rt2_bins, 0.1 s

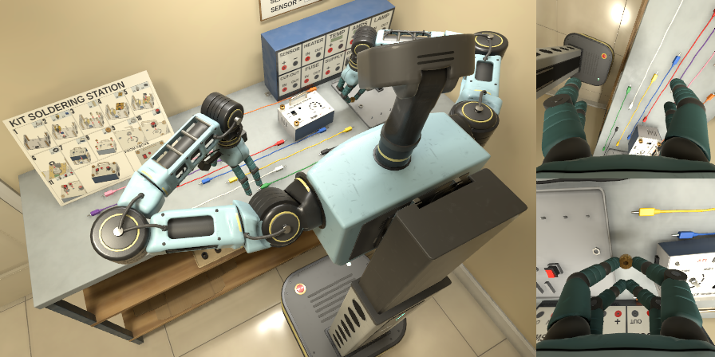R 492 -247 96, 9 -1 -100, 0 100 0, 12, tips 18 -13 130, 19 15 130, -19 6 131, -19 -5 131. L 298 244 216, 0 1 -100, 94 35 1, 112, tips 19 66 131, 19 -66 131, -19 -66 131, -19 66 131. Base. Camera -211 353 963, 51 -20 -84, -43 -90 -5

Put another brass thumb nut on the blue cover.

0 131 140 130 128 128 128 255 128 128 128 128 128 128 128 128 128 128 128 128 128 128 128 128 128 128 0 128 128 128 128 128 128 128 128 128 128 128 128 128 128 128
